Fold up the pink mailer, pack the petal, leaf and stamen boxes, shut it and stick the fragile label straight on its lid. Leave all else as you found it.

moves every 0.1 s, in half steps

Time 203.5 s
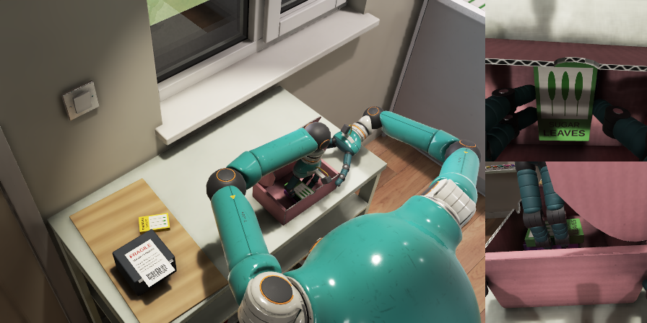C548 R565798513427531440436500577126t500424645i512575645m488574646e656765493 L549800494492599506423497436049t500532645i512466646m488467647e495739443

Lt500503500i500495500m500496500
Lt500509500i500492500m500492500
Li500495500m500494500
Li500498500
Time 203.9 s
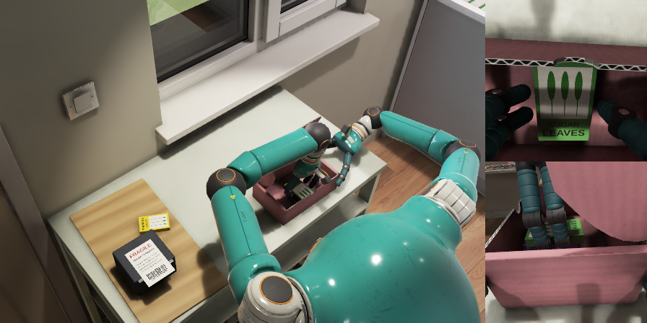C548 R565798513427531440436500577126t500424645i512575645m488574646e656765493 L548800494491599506423497436062t500539645i512459646m488460647e495739443

Lt500503500
hold
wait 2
L501504498
L503510495
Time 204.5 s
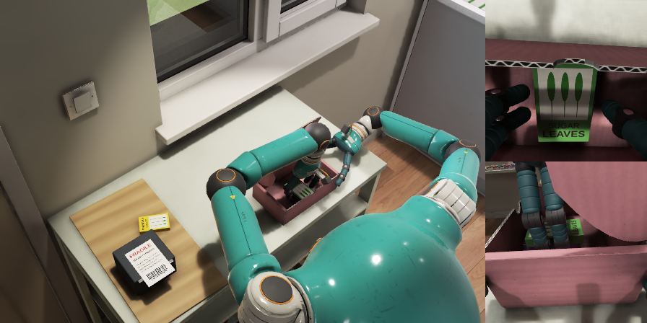C548 R565798513427531440436500577126t500424645i512575645m488574646e656765493 L549801494491599506423497436065t500542645i512459646m488459647e495739443

L505514492
L505514492
L504510493
hold
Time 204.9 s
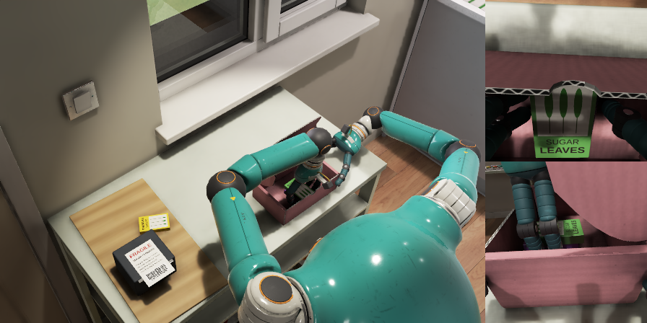C548 R565798513427531440436500577126t500424645i512575645m488574646e656765493 L550803492492599506423497436065t500542645i512459646m488459647e495741443

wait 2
Lt500491500i500509500m500508500
Lt500488500i500512500m500512500
Lt500488500i500512500m500512500
Lt500498500i500501500m500502500
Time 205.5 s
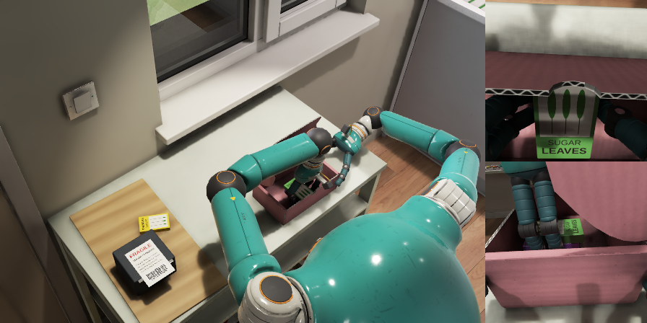C548 R565798513427531440436500577126t500424645i512575645m488574646e656765493 L550803492492599506423497436048t500533646i512468646m488468647e495741443

Lt500496499i500502500m500502499
Lt500493498i500504499m500504499
Lt500492498i500506499m500505499
Lt500491499i500508499m500507499
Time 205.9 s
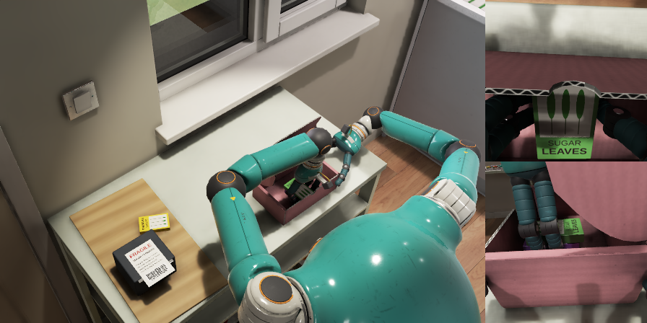C548 R565798513427531440436500577126t500424645i512575645m488574646e656765493 L550803492491599506423497436047t500532645i512468646m488468646e495741443

Lt500492499
Lm500508499
L496500502m500507499
L494500506t500491498
